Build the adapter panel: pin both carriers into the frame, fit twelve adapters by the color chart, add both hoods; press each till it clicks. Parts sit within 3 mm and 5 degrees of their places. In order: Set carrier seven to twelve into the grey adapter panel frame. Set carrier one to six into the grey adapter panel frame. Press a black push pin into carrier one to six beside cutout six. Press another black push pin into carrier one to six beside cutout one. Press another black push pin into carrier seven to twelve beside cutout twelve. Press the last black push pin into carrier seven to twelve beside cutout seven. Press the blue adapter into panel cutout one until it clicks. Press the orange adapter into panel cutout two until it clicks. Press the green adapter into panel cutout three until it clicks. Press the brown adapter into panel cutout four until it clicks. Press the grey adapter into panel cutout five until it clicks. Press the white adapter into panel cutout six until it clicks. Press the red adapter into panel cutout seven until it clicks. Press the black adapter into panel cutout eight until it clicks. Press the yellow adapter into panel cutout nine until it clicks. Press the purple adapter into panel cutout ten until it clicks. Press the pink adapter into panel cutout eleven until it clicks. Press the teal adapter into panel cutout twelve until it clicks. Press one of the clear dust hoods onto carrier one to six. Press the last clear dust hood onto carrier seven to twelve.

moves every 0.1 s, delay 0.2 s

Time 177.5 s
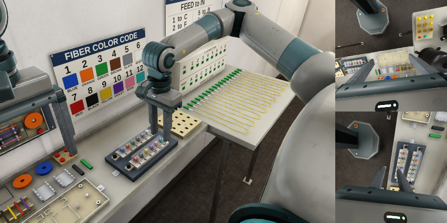C534 R496623396500600500423500563042e560542451 L444579320500600500435500424128e423524239

hold
hold
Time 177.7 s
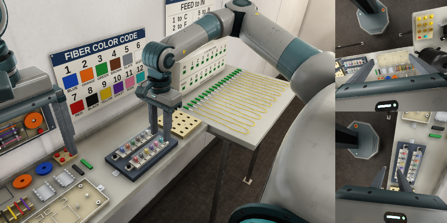C534 R496623396500600500423500563042e560542451 L444579320500600500435500424128e423524239

done
